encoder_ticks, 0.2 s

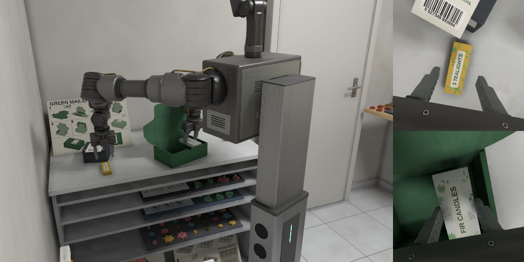R joints 91 8 -116 100 -65 -16 3, 504 -74 81, 21 0 -98, -3 -100 0, 54. L joints 90 36 -119 74 -51 4 -69, 638 346 80, 19 -7 -98, -35 -94 0, 63. Torso joints 839. Base. Camera -750 969 728, 71 -62 -34, -66 -75 -1
3078,2133,729,3190,1308,1866,2087,54,3077,2454,692,2886,1466,2095,1258,63,839,0,0,2048

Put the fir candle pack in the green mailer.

3024,2126,706,3144,1343,1827,2050,49,3078,2455,692,2889,1466,2094,1258,63,839,0,0,2048
